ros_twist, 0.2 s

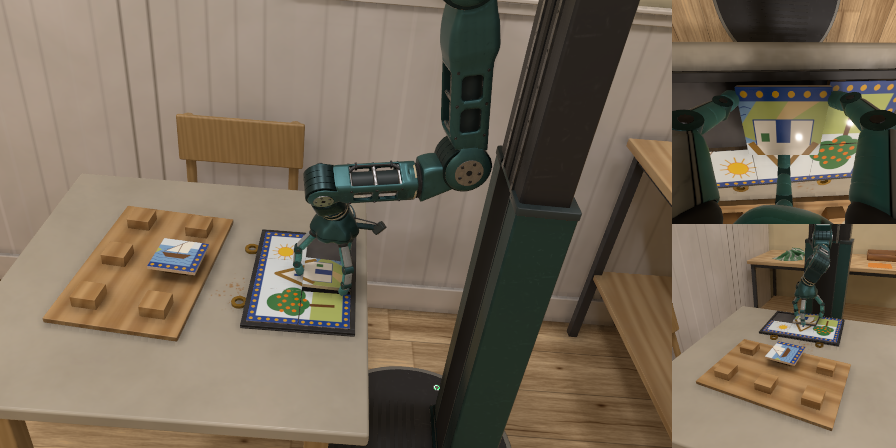R 248 -9 776, 4 8 -100, 47 88 9, 108, tips 0 -65 153, 55 32 153, -51 29 153. Base. Camera 222 1017 1599, 2 -83 -56, -100 -7 7

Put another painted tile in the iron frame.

twist: {linear: {x: 0.000, y: 0.000, z: 0.000}, angular: {x: 0.00, y: 0.00, z: 0.00}}
gripper: {position: 0.109}
thumb: {thumb_x: -0.005, thumb_y: -0.040, thumb_z: 0.000}
index: {index_x: 0.040, index_y: 0.045, index_z: 0.000}
middle: {middle_x: -0.020, middle_y: 0.020, middle_z: 0.000}
cmd_vel: {linear: {x: 0.000, y: 0.000}, angular: {z: 0.00}}
